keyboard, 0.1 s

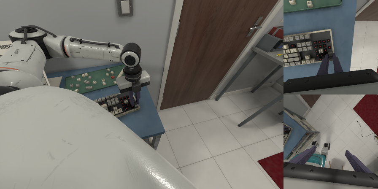R 312 72 -27, 0 100 0, 75 0 -66, 128. L -35 449 342, 0 100 1, 92 0 40, 17. Base. Head 41 49. Camera 1337, 0 75 66, 100 0 0

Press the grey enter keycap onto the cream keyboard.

L> z15
